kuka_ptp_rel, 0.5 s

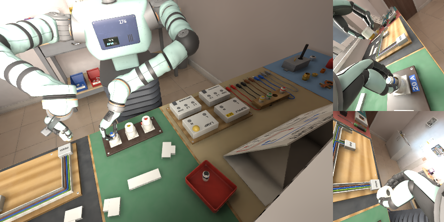R joints 98 50 -98 82 155 -137 -131, 491 -254 161, 0 0 -100, -63 -78 0, 28, tips 13 19 104, 18 58 105, 3 60 105. L joints 87 21 -92 91 62 -50 68, 449 -124 56, 1 -3 -100, -61 79 -3, 17, tips 14 -25 105, 18 -54 105, 3 -53 106. Torso joints 266. Base. Camera 946 19 584, -71 13 -69, 27 96 -9

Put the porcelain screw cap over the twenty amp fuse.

R: PTP_REL {A1 0.05, A2 -0.06, A3 -0.03, A4 0.05, A5 0.06, A6 0.03, A7 0.09}
R: GRIP(12.8)
L: PTP_REL {A1 0.48, A2 0.22, A3 0.19, A4 0.31, A5 0.63, A6 -0.25, A7 -0.05}
L: GRIP(36.6)
L: SET_thumb({thumb_x -0.7, thumb_y 13.0, thumb_z 0.3})
L: SET_index({index_x 0.2, index_y -12.9, index_z 0.2})
L: SET_middle({middle_x -0.1, middle_y -13.6, middle_z 0.2})
